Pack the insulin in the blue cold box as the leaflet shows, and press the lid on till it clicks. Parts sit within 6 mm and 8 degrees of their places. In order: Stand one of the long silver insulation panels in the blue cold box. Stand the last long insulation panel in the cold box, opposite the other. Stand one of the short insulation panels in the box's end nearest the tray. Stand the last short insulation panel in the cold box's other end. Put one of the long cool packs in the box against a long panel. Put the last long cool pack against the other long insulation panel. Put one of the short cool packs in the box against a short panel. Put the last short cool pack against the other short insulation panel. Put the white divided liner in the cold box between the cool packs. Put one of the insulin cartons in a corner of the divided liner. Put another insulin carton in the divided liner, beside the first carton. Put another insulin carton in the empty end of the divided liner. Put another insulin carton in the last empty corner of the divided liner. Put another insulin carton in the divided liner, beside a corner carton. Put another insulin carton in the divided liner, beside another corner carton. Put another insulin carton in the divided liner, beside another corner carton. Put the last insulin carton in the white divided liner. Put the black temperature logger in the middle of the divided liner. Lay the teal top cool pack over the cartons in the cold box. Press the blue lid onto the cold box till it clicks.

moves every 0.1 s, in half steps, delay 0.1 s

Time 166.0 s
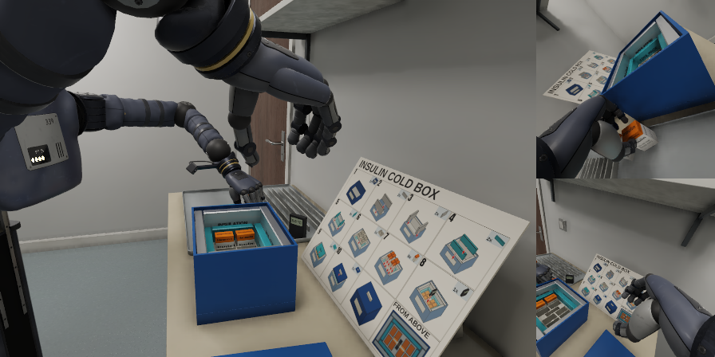C516 R503516339502588547585474546044t515517624i521576625m504576625r487576621l473579609e416514328 L489589460525596488444524579018t515477624i515429625m506457574r490460566l478461560e426527552

L500506500t500497500i500504500m500499500r500500499l501500499
Lt499502501i499499501m500500502r500500501l500500501
Lt500498500i500502500m500499500
Lt500499500i500502500m500500501
Lt500496500i500505500
hold
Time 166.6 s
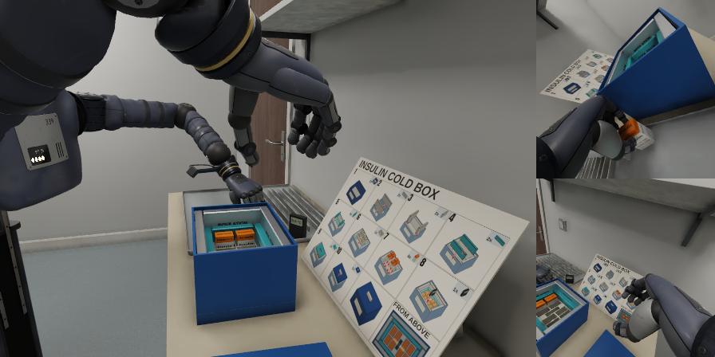C516 R502516339502588547585474546044t515517624i521576625m504576625r487576621l473579609e416514328 L489591460525596488444524579014t515474624i515433625m506456574r490460566l479461559e426529552

Li500502500
Li500504499
Lt501494499i501508498m500500497r500500498l500500498
Lt501491498i501510497r500500497l501500497
L500496500m500500497
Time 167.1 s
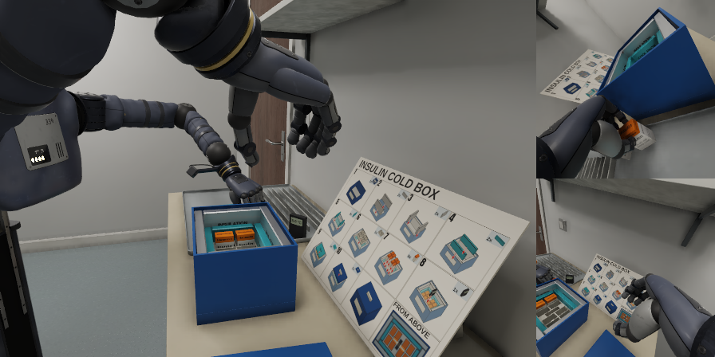C516 R502516339502588547585474546044t515517624i521576625m504576625r487576621l473579609e416514328 L489591460525596488444524579012t515473624i515435625m506457574r490460566l479461559e426529552

L500478500t501489497i501510497m500500497r500500497l501499497
L500454500i501509498m500500497r500500497
L498428499m500500497l500500498
Re500500500 L498408499m500500497r500500497l500500498e495452507
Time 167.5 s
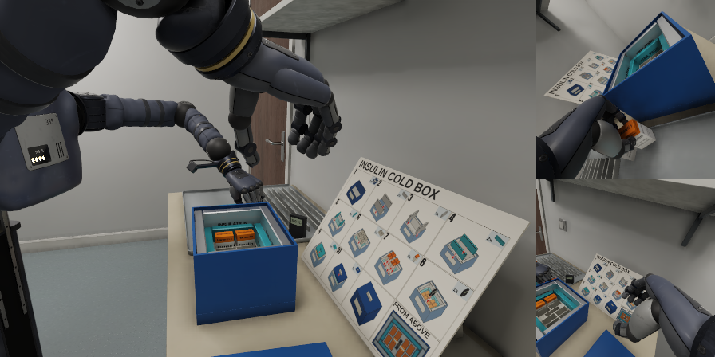C516 R503516339502588547585474546044t515517624i521576625m504576625r487576621l473579609e416514328 L489586460525596488444524579011t515472624i515436625m506456570r490460562l479460555e426526553

L500400496500502500500e497446501
L499402487501504498500m500500497r500499497l500499498
L500408472499506497500
L502414458498506495500m500500497r500499498l500499498
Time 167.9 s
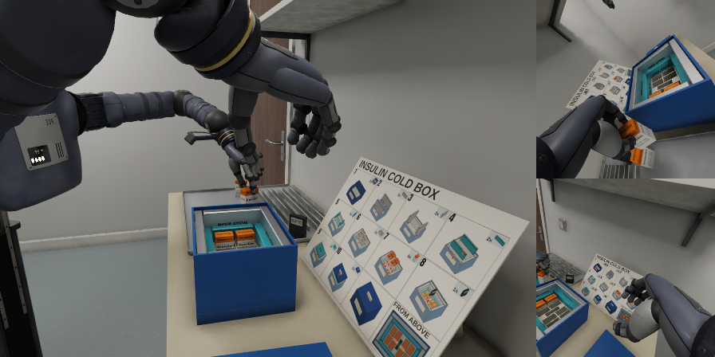C516 R502516339502588547585474546044t515517624i521576625m504576625r487576621l473579609e416514328 L489565459526596488445525580011t515472624i515436625m507456567r490460559l479460553e425516553

L501428442498510493500
L502444430497514490500
L502460417495516490500m500499499r500499499l500499499e539480451
L503472409495516490500
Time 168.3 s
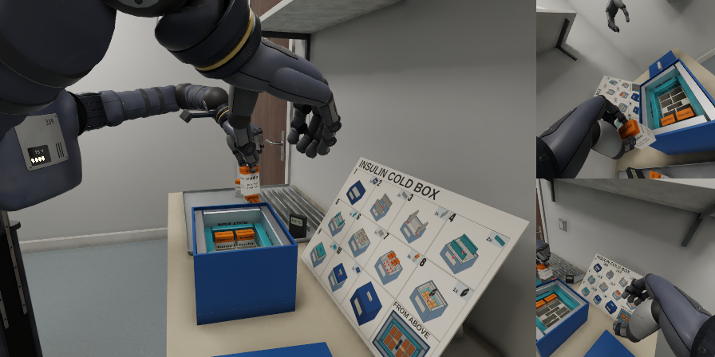C516 R502516339502588547585474546044t515517624i521576625m504576625r487576621l473579609e416514328 L490549446530594485453529583011t515472624i515436625m507456564r490459557l478459551e430511547

L502484402494518489500
L502496402494518489500
L502510406494516487500
L501522415494516489500e532518441
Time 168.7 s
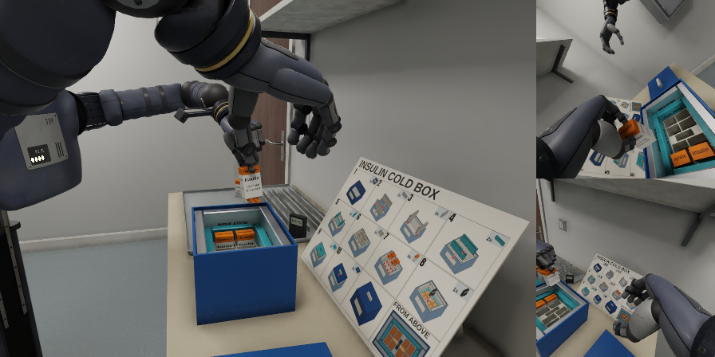C516 R502516339502588547585474546044t515517624i521576625m504576625r487576621l473579609e416514328 L490545425534591477467535588011t515472624i515436625m507455563r490458556l478458551e440509533

L502540428493514491500e525524447
L502556441495512491500e521542459
L501568460496508494500e516554470
L501566477e509548482
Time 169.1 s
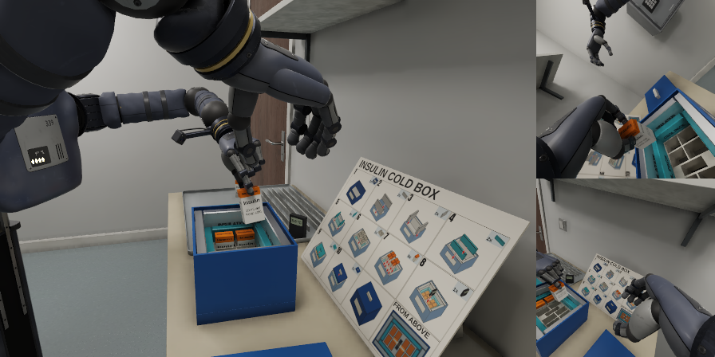C516 R502516339502588547585474546044t515517624i521576625m504576625r487576621l473579609e416514328 L491554408538587470479540589011t515472624i515436625m507455563r490458556l478458551e446516521

Re505504504 L499552491498502499500e504538491
L499530497e500522500
Re497496497 Le502510501
hold
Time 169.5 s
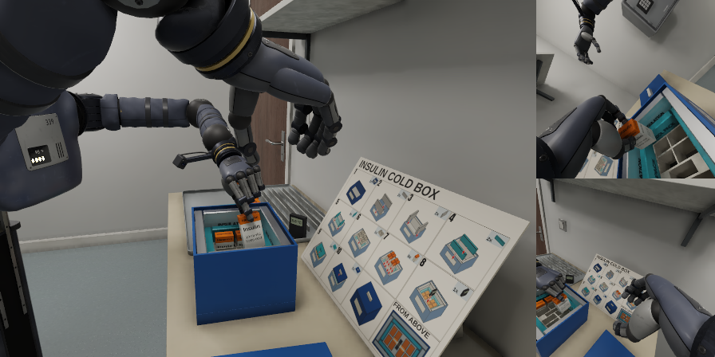C516 R503516339502588547585474546044t515517624i521576625m504576625r487576621l473579609e416514328 L491565404538586467482542589011t515472624i515436625m507455563r490458556l478458551e447523518

L500498500
hold
hold
hold
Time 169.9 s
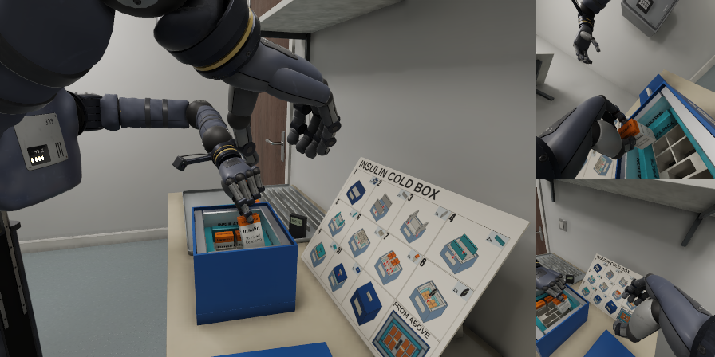C516 R502516339502588547585474546044t515517624i521576625m504576625r487576621l473579609e416514328 L491565404538586467481542589011t515472624i515436625m507455563r490458556l478458551e447524518

Lt500490498i502510497r499499500
hold
L499502502
L499518502495502496500
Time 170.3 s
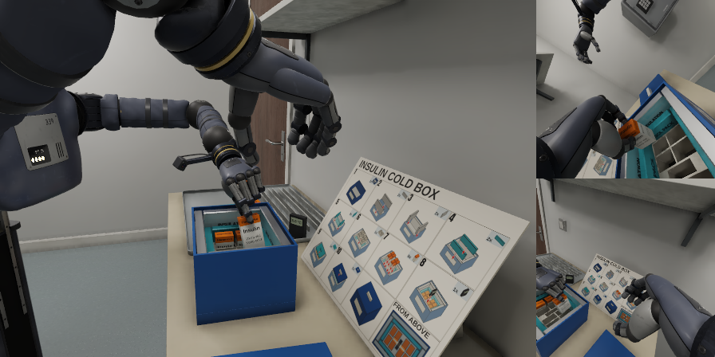C516 R502516339502588547585474546044t515517624i521576625m504576625r487576621l473579609e416514328 L491565404538586467481542589011t515472624i516436625m507455563r490457556l478458551e447524518

L501534503491504494500
L504536501
L505528498
L501520496
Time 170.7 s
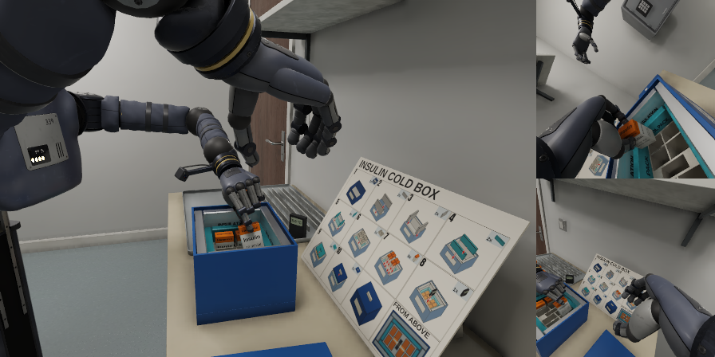C516 R503516339502588547585474546044t515517624i521576625m504576625r487576621l473579609e416514328 L492571405540584464484546588011t515473624i516436625m507455563r490457556l478458551e447530519

L499512497
L497510503
L493510506
L493510506
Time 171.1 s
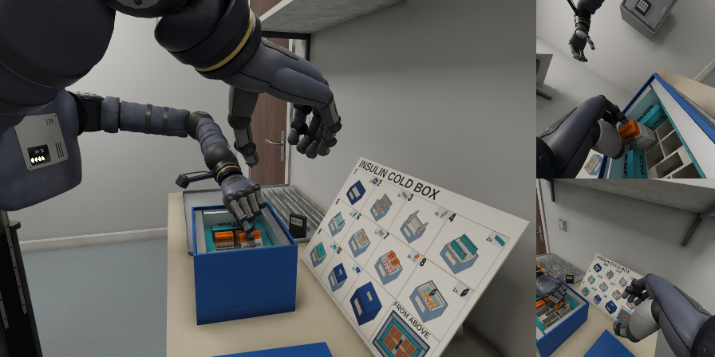C516 R502516339502588547585474546044t515517624i521576625m504576625r487576621l473579609e416514328 L492574404540584463484546588011t515473624i516436625m507455563r490457556l478458551e446533519

L495510502
L500510496506500507500
L508508490513500511500
L509504493510500508500
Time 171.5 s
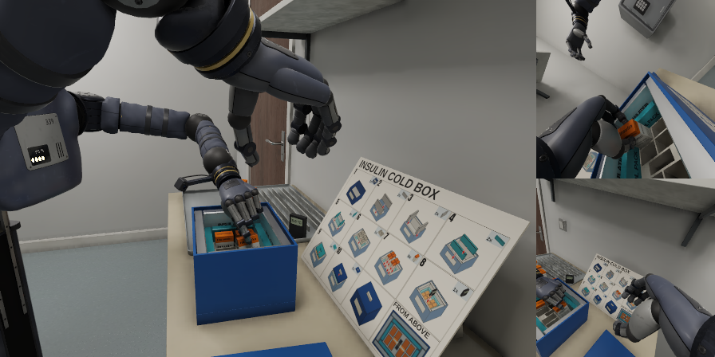C516 R502516339502588547585474546044t515517624i521576625m504576625r487576621l473579609e416514328 L491577404538585465483544588011t515472624i516436625m507455563r490457556l478458551e446534518

hold
hold
hold
hold
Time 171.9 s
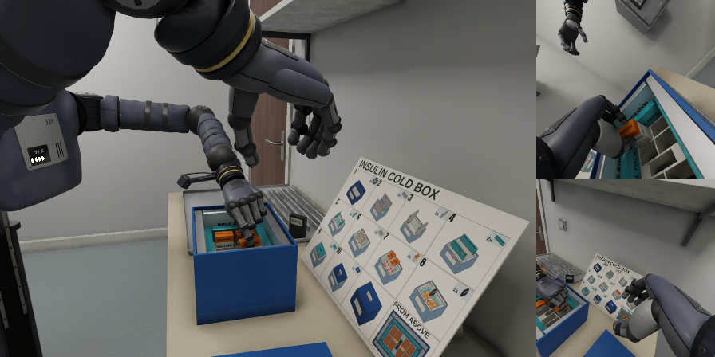C516 R502516339502588547585474546044t515517624i521576625m504576625r487576621l473579609e416514328 L492577404535588469482539590011t515472624i516436625m507455563r490457556l478458551e448529515

L506506490511500511500
L516510481522500521500t501489497i500508498
L519510479522498521500e512462442
L511512483515500517500t501492498i501507498e507502460
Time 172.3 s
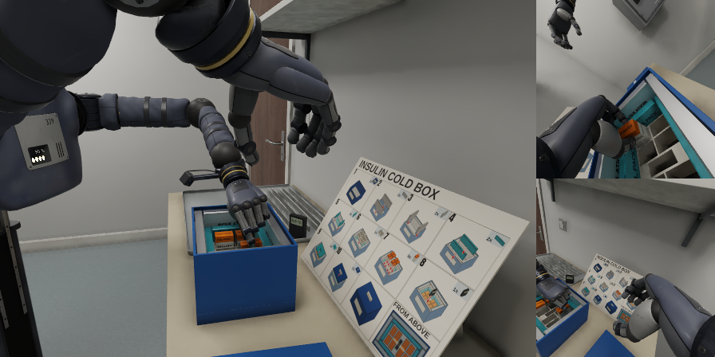C516 R502516340502588547585474546044t515517624i521576625m504576625r487576621l473579609e416514328 L493579402528593476479531593011t515472624i515436625m507455563r490457556l478458551e450520508

L503510493509500510500t500497499i501503499e504508478
Lt500501500i501500500e499502491
Lt500502500i500498500
Lt500503500i500497500
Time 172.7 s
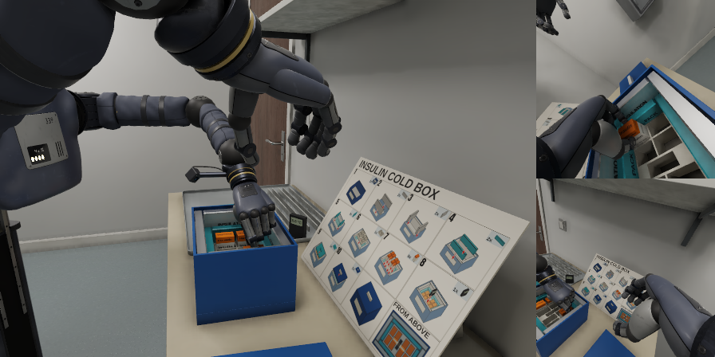C516 R502516339502588547585474546044t515517624i521576625m504576625r487576621l473579609e415514327 L495581400520596483476522595013t515473624i515435625m507455563r490457556l478458551e451521503

Lt500504500i500497500
Lt500503500
hold
hold
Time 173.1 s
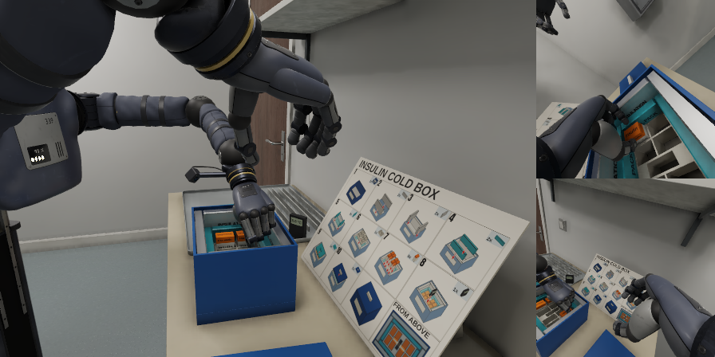C516 R502516339502588547585474546044t515517624i521576625m504576625r487576621l473579609e415514328 L495581400520596483476522595018t514477624i516432625m507455563r490457556l478458551e451521503

Lm500500501
L500496500t500503500i500496500m500501505r500502504l500501501
L500478504499498502500m500500506r500501504l501502505
L500458511499494502500t501502500m500500506r500502507l500502504
L502444527497486501500m500500506l501502506e494454528
